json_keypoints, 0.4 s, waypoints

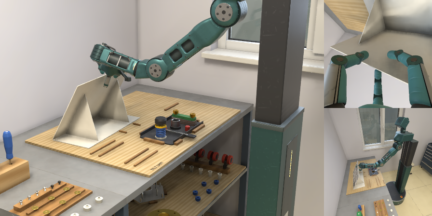R 689 -114 1042, 58 -48 -65, 59 80 -6, 50, tips 0 -33 152, 29 17 153, -29 17 153. Base. Camera -611 1579 1629, 49 -81 -33, -86 -52 0
{"arm": {"points": [618.7, -56.2, 1120.8, 667.8, -142.3, 1044.7, 709.3, -86.3, 1040.2], "thumb": [0.0, -32.9, 152.2], "index": [28.6, 16.5, 152.8], "middle": [-29.2, 16.9, 152.8]}, "base": [0.0, 0.0, 0.000]}

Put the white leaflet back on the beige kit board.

{"arm": {"points": [588.9, -38.1, 1150.6, 638.1, -124.2, 1074.5, 679.6, -68.1, 1070.0], "thumb": [0.0, -32.5, 152.4], "index": [28.8, 16.5, 152.7], "middle": [-29.5, 17.2, 152.6]}, "base": [0.1, 0.0, 0.000]}
